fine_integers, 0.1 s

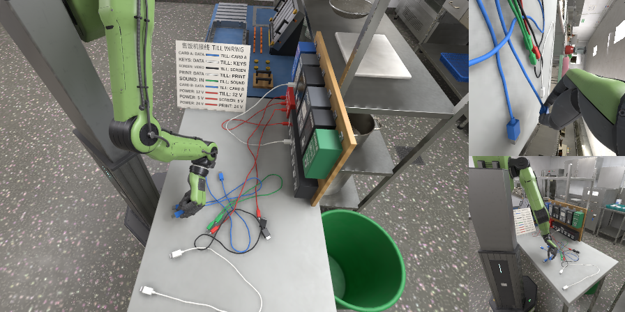R -97 -380 871, -76 25 -59, -34 -94 4, 3, tips 14 34 124, 16 60 126, 6 44 64, -10 42 56. Base. Camera -250 -721 1628, 47 38 -79, 65 -76 2
-9729,-38030,87054,-26606,4961,13530,315,1434,3386,12436,1551,5967,12588,636,4435,6364,-985,4194,5633,0,0,0

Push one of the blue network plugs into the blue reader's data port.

-9724,-38011,87014,-26604,4954,13544,0,1617,4691,12036,1747,4667,12166,633,4509,6281,-982,4184,5624,-5,0,1
